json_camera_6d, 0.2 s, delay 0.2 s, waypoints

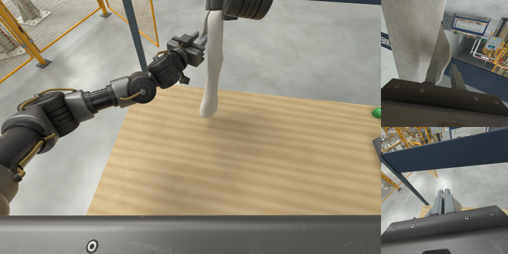R 85 -350 510, -9 -54 83, 100 -8 5, 3. L 36 -303 628, 53 -71 48, -85 -44 28, 28. Base. Head 0 58. Camera 820, 0 -53 -85
{"right": {"position": [0.085, -0.350, 0.510], "rotation": [-0.044, -0.835, -0.549, 0.995, -0.085, 0.050], "gripper": 0.003}, "left": {"position": [0.036, -0.303, 0.628], "rotation": [-0.014, 0.552, 0.834, -0.851, -0.445, 0.280], "gripper": 0.028}, "base": [0.000, 0.000, 0.000], "head": [-0.002, 1.012]}

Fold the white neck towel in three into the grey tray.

{"right": {"position": [0.084, -0.350, 0.509], "rotation": [-0.043, -0.834, -0.550, 0.995, -0.083, 0.049], "gripper": 0.002}, "left": {"position": [0.043, -0.314, 0.636], "rotation": [-0.021, 0.558, 0.830, -0.851, -0.446, 0.278], "gripper": 0.028}, "base": [0.000, 0.000, 0.000], "head": [-0.002, 1.006]}
